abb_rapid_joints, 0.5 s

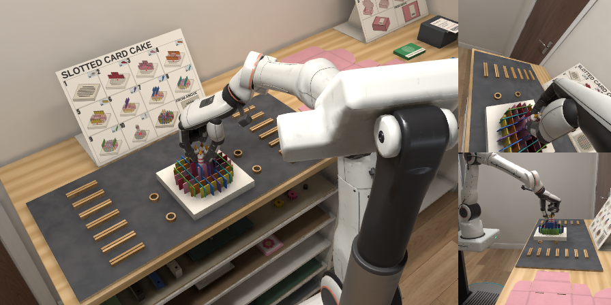R joints 9 7 108 30 62 -103, 602 62 126, 4 6 -100, 61 79 7, 4, tips 22 48 177, 23 84 178, 10 64 89, -14 61 79, -31 60 72. Torso joints 440. Base. Camera -227 401 914, 67 -34 -66, -49 -87 -4
MoveAbsJ [8.7,7.5,107.6,29.6,62.1,-102.9], vmax, fine, tool0;
g_MoveTo 4.4;
Set_thumb [22.2,48.2,176.5];
Set_index [22.9,84.2,177.8];
Set_middle [9.5,63.6,88.8];
Set_ring [-14.4,61.0,79.2];
Set_little [-31.3,59.9,71.9];
Set_torso [440.0];
Set_base [0.0,0.0,0.0];

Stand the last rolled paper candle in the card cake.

MoveAbsJ [8.7,5.9,104.6,26.0,66.0,-100.2], vmax, fine, tool0;
g_MoveTo 34.7;
Set_thumb [21.6,25.8,176.6];
Set_index [21.5,107.2,177.8];
Set_middle [8.6,63.2,97.0];
Set_ring [-14.2,59.0,86.4];
Set_little [-30.4,56.9,79.6];
